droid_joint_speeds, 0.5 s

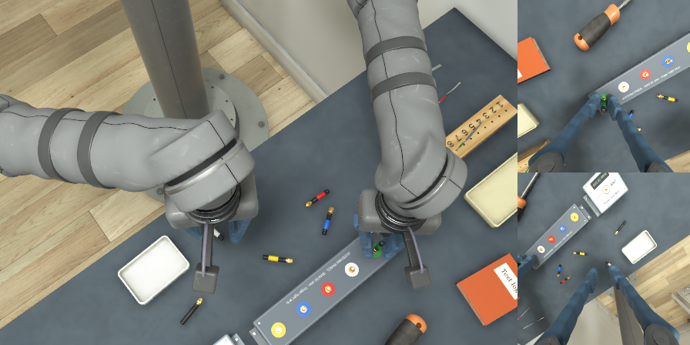R joints 71 20 -60 76 118 -137 119, 620 -129 156, 0 0 -100, -34 -94 0, 22. L joints 74 -2 -59 26 84 -100 23, 733 82 57, 10 -2 -99, -54 -84 -4, 14. Camera 801 -167 821, -33 18 -93, 48 88 0

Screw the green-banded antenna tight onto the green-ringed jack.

[0.00, 0.00, 0.00, 0.00, 0.00, 0.00, 0.00, 0.82, -0.01, 0.03, -0.07, 0.04, 0.05, 0.03, 2.00, 0.89]
